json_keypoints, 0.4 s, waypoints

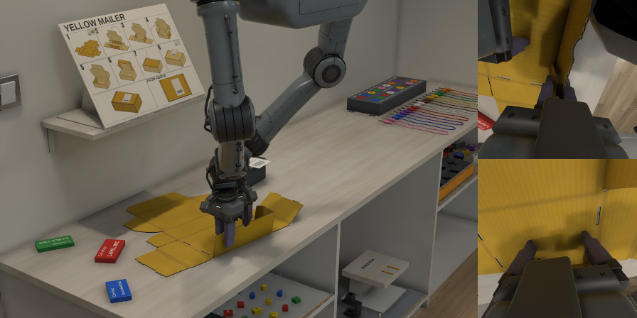R 257 -32 15, 0 0 -100, 0 -100 0, 93. L 180 79 45, 1 0 -100, -100 0 0, 20. Base. Camera -1129 1363 969, 65 -67 -35, -72 -70 -1
{"right": {"points": [256.4, -32.2, 134.8, 256.9, 24.5, 14.8, 256.6, -88.9, 14.8]}, "left": {"points": [179.6, 79.2, 164.9, 160.0, 78.8, 44.8, 200.4, 78.9, 45.0]}, "base": [0.0, 0.0, 0.000]}

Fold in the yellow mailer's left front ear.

{"right": {"points": [252.2, -32.6, 127.0, 252.2, 24.1, 7.0, 252.3, -89.4, 7.0]}, "left": {"points": [178.5, 80.7, 164.7, 165.6, 80.4, 44.6, 192.0, 80.5, 44.7]}, "base": [-0.1, 0.0, 0.000]}
